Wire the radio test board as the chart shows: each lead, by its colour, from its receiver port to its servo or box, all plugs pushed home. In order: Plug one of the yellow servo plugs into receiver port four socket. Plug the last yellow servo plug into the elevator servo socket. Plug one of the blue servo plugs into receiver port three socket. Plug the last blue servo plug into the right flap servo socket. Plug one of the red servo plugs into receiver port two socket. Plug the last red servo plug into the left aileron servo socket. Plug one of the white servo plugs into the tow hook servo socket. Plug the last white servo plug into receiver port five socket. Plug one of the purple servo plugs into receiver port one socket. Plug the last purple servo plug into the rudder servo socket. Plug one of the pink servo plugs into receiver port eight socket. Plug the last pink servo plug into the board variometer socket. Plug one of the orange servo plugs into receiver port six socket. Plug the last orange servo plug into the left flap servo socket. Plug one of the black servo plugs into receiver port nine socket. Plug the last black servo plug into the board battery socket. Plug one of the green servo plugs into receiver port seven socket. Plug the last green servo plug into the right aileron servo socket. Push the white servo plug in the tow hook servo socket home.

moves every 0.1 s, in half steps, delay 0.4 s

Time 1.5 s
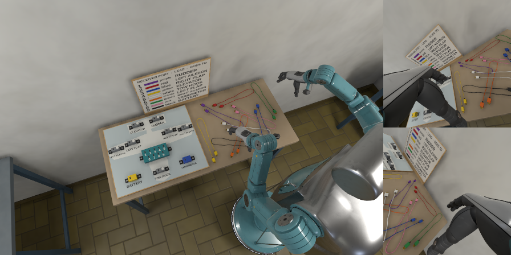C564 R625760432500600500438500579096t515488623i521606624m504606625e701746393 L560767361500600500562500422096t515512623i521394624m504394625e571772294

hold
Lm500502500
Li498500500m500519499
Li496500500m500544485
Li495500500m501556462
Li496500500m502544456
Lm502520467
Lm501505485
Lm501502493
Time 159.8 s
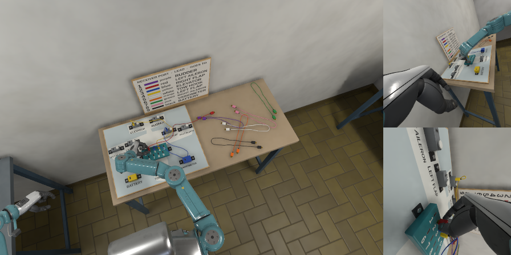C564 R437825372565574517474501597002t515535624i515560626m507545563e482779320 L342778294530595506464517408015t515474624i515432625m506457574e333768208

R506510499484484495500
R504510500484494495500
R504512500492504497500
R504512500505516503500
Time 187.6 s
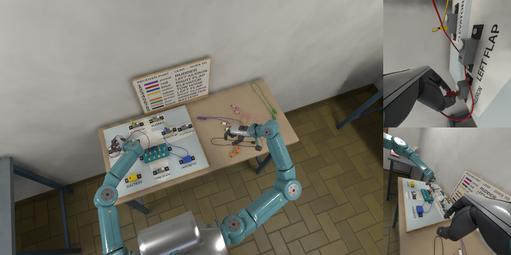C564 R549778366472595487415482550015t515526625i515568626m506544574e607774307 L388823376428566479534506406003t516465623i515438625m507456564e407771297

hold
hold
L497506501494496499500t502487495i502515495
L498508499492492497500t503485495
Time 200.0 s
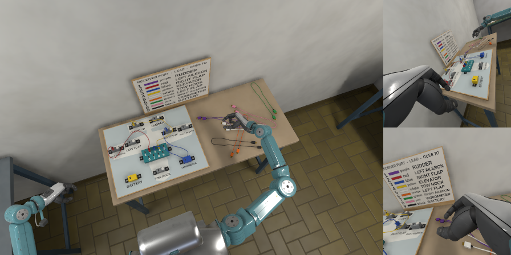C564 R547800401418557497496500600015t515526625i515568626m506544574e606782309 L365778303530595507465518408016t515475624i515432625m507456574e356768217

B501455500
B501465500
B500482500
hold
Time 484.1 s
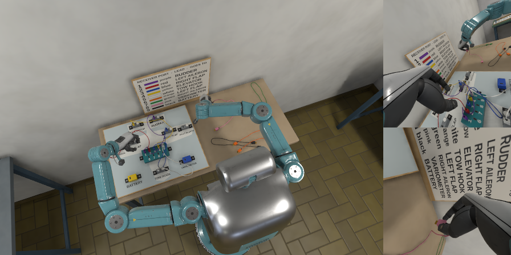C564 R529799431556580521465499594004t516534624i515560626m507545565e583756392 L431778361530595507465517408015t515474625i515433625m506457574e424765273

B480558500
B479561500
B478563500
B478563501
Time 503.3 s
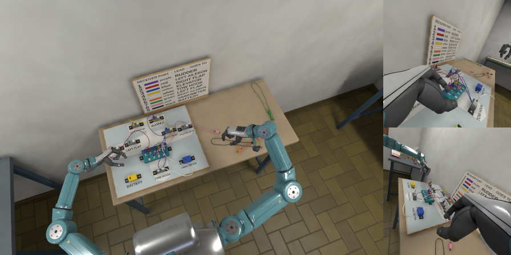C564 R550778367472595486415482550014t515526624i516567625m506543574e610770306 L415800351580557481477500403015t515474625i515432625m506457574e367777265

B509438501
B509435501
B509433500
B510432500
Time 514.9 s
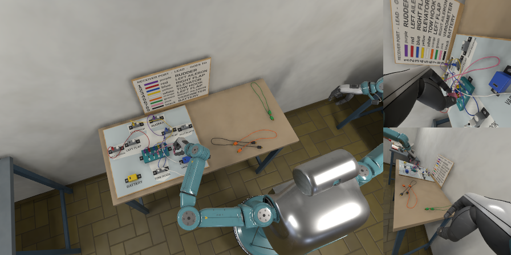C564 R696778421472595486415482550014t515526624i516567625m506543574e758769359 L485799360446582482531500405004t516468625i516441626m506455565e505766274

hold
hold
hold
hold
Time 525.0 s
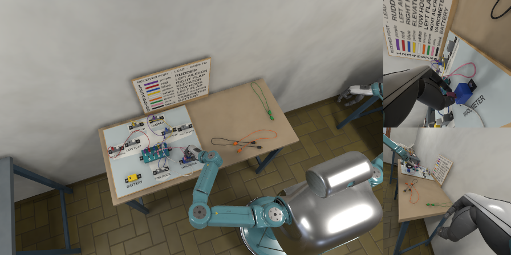C564 R703778420472595486415482550014t515526624i516567625m506543574e762769359 L493824360445582484545512411002t513465624i517440626m506455563e509772277

hold
hold
hold
L495502497501500484500t502489497i501513496
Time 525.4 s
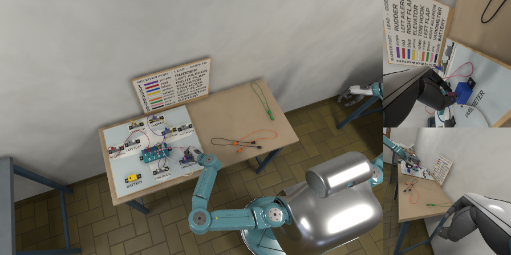C564 R702778420472595486415482550014t515526624i516567625m506543574e762769359 L493823359444582489533510406002t515465624i517441626m506455563e509772272

L492498497504500472500t501500500i500501500
L492498497506500468500t500501500i500499500
L492500497506500468500t500501500i501499500
L492500497507500466500t500502500i500498500
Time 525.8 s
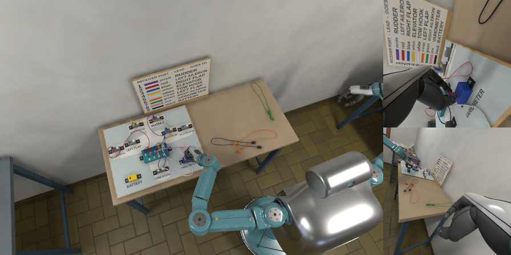C564 R703778420472595486415482550014t515526624i516567625m506543574e762769359 L493823359447584490531509405002t516465624i516440627m506455563e509772270

L492498497507500466500t500503500
L491490499506500468500t500508500i499493499m500500503
L491482499507500469500t500505500i499494498m500500505
L489480498507500469500i499497499m500503506
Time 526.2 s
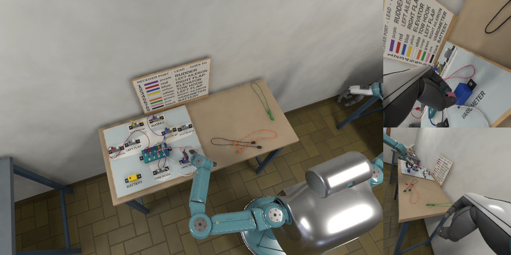C564 R702778420472595486415482550014t515526624i516567625m506543574e762769359 L492823359468595494533505406006t516467624i517438627m506455563e510771266

L489480498506502471500m500501506
L494488499504502482500m500499504
Lm500499504
hold
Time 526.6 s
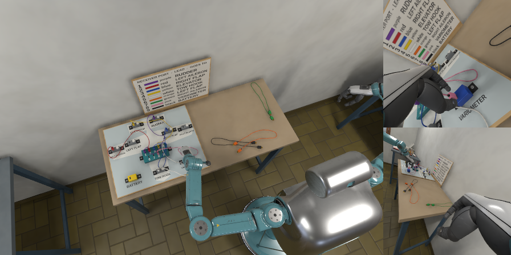C564 R702778420472595486415482550014t515526624i516567625m506543574e762769359 L491820359492600498533501406014t516473624i516432625m506456567e510771265

Lm500500502
Lm500500502
L500500500
Lt500498500i500504499
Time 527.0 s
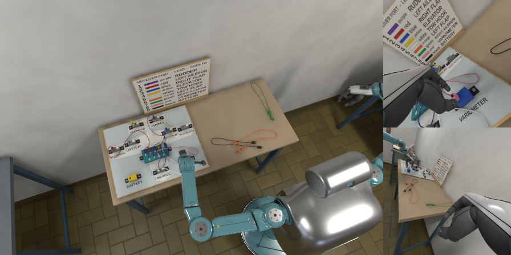C564 R702778420472595486415482550014t515526624i516567625m506543574e762769359 L491819359500600500532500405014t516473624i515433626m507456572e510771264

Lt499495500i500507499
L498502499i500506500
Lt499496500i500504500
L498502499t500496500i500504500
Lt500496500
L500502500t500496500i500503500
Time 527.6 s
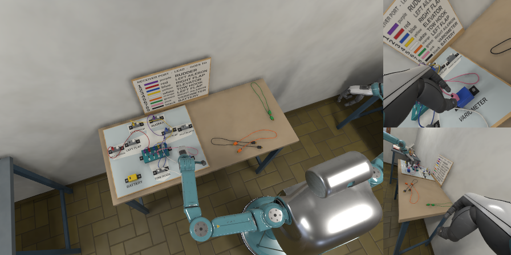C564 R702778420472595486415482550014t515526624i516567625m506543574e762769359 L490819359500600500532500405007t515470624i515438625m507456574e510771264

L500504500t501492497i501509497m500500499
L500506500t500499500i500501500m499500500
L500506500t501494498i501506498m500500499
L503508499498500499500t501488496i502511496m500500497
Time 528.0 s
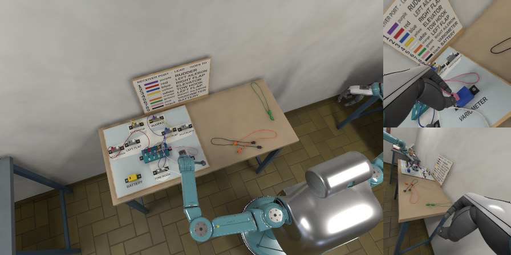C564 R702778420472595486415482550014t515526624i516567625m506543574e762769359 L490819359500600500532500405002t515466624i516442625m507456574e510771264

L503510499497500498500t502483493i503516493
L504514498495500497500t502485495i503515494m500500497
L503518495500500500500t501487495i502513494m500500497
L503522492503498502500t501488496i502512495m500500497
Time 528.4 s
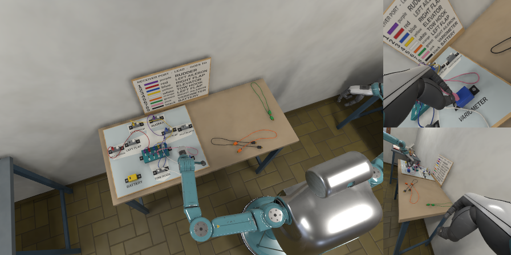C564 R702778420472595486415482550014t515526624i516567625m506543574e762769359 L490819359500600501532501405000t515462623i516446624m506456573e510771264

L500524493498498499500t501490497i502511496m500500497
L498526496490500496500t501492497i502510496m500500497
L499528497i501510497m500500497
L499528494497500498500t500493498i500509497m500500497
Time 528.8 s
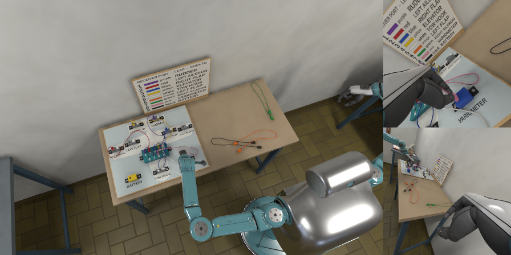C564 R703778420472595486415482550014t515526624i516567625m506543574e762769359 L491820359499600503533503406000t515460623i516445624m506456569e510771264

L498524492498500499500i501509497m500500497
L497520493
L498514496t501493498i501508497m500499498
L499510497t501495498i501507498
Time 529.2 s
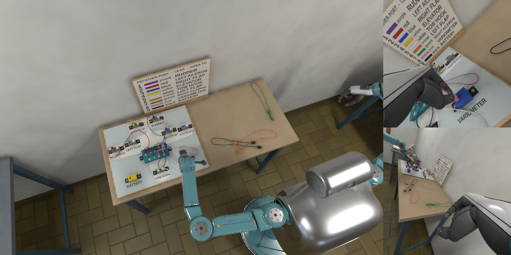C564 R703778420472595486415482550014t515526624i516567625m506543574e762769359 L491820359500600501533501405000t515461623i516446624m507456566e510771265

L500508496t501496499i501505499
hold
L499508497t500497499i500504499
Lt500498499i500502499m500501501
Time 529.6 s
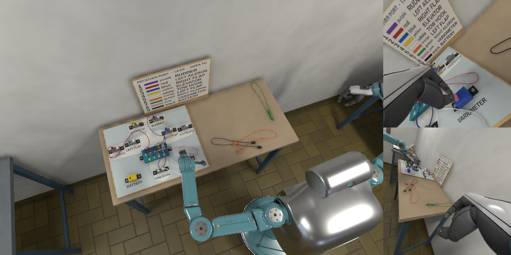C564 R703778420472595486415482550014t515526624i516567625m506543574e762769359 L491820359500600501533501405000t515461623i516445625m507455563e510771265

Lt500499500i500501500m500501503
L500512496496500500500t500499500m500501504
L500518496494500499500i500500501m500501505
L500522493500500500500t500499500m500500504
L501528491506500501500m500500503
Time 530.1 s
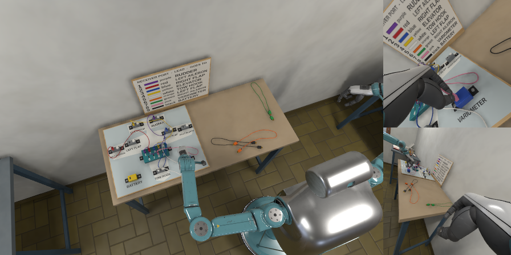C564 R703778420472595486415482550014t515526624i516567625m506543574e762769359 L491820359500600500533500405000t515462624i516446625m507456564e510771265

L500530493498498499500m500500503
L498532496489498495500
L499532494492500497500
L502532489502500501500i500499500m500500501
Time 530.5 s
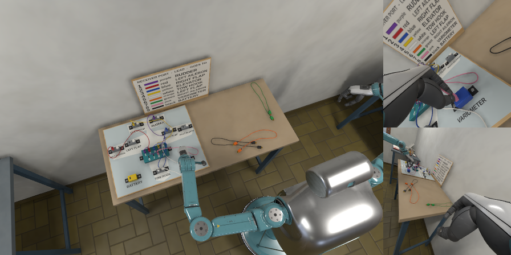C564 R703778420472595486415482550014t515526624i516567625m506543574e762769359 L491820359499600503532503405000t515462624i516446625m507456569e511771263

L502532489500500500500
L500530493492500497500
L499524497m500500501
L499518497
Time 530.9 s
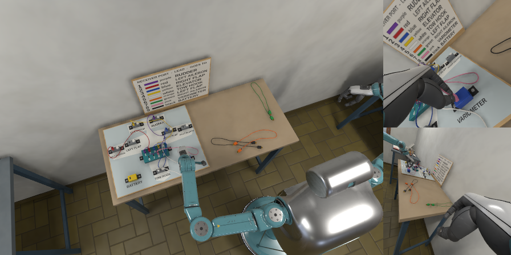C564 R703778420472595486415482550014t515526624i516567625m506543574e762769359 L491821359499600504533504406000t515462624i516447625m507457571e511771263

L499510497
L499504497
L499504497
hold
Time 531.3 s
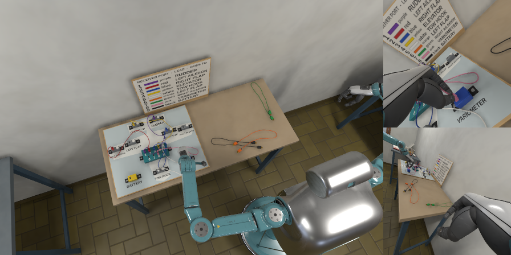C564 R703778420472595486415482550014t515526624i516567625m506543574e762769359 L491821359499600502533502406000t515462624i516446625m507457572e510771264

hold
R463492491490504505500 L499502497t500501500i500499500
R426486480480508509500 L499498497t500505500i499495500m500500501
R407496475480508509500 L498496499t500511501i499490500
R404512473483508508500 L498490499t500511501i499489500m500500501
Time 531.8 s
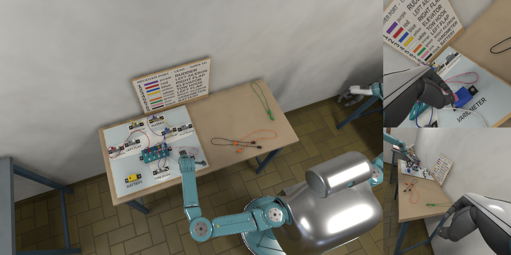C564 R702778420472595486415482550014t515526624i516567625m506543574e762769359 L491820359500600501533501406000t515462624i516445625m507457573e510771264

R405524471483508508500 L500478500t500508500
R405530471485506509500 L502468501
R405532471485506509500 L502450501
R406534472486506508500e476508527 L504432500501502498500
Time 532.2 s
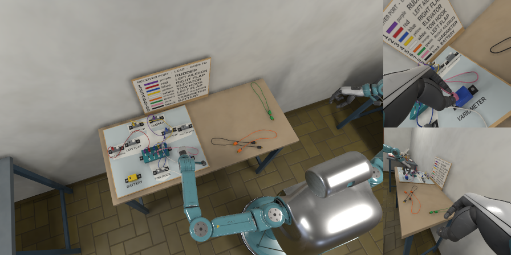C564 R684777415465590476419484557014t515526624i516567625m506543574e759770363 L491819358500600500533500406009t515470625i515437625m507457574e510771264

R406536472487506506500e476508527 L512416500502512497500
R406536472489506507500 L520412498504522493500
R408538473488506509500 L528426496506528490500
R408540473486506508500 L533444497508532486500
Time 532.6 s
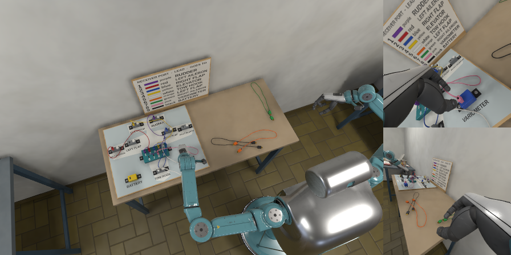C564 R663784409459585467423487562014t515526624i516567625m506543574e755773368 L491809359500600501533500405014t515474624i515432626m507457574e510770265

R408542473487506506500 L534458498508532486500
R408542473489506507500 L534468498507532488500
R409542472489506507500e446518534 L537474497507532488500
R411544473489506507500e442518532 L538478496508534486500
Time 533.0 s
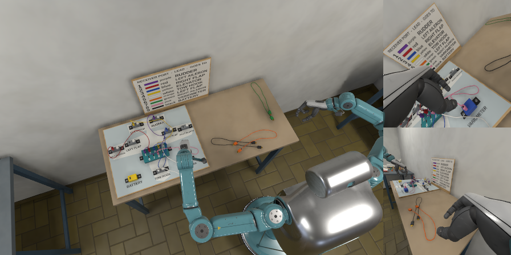C564 R643792403453579461426489567014t515526624i516567625m506543574e747776376 L497793358508600505514503401014t515474624i515432626m507457574e510768265

R411546473489506507500 L540478497508534486500
R411548473487506506500 L542478498508532486500
R413548474487506506500 L546468498506532487500
R414550472489506507500 L547460496506530487500
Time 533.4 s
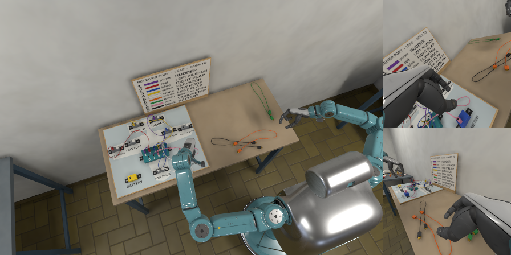C564 R623801397448573456430492570014t515526624i516567625m506543574e735780384 L505786357518598507490509401014t515474624i515432626m507457574e510767266

R414554472489506507500 L532470498505520492500
R416556471489506507500e456532503 Le500490500
R423558473490506505500e430552494
R429556474491506504500e433566487
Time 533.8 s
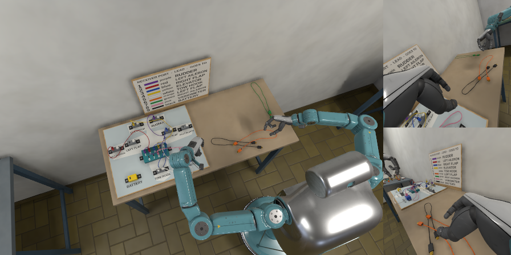C564 R603811391443566452433496574014t515526624i516567625m506543574e720789389 L516779357529596507468516407014t515474624i515432626m507457574e510766269

R444556479491506504500e448558484
R464546487e466538486
R482528491
hold
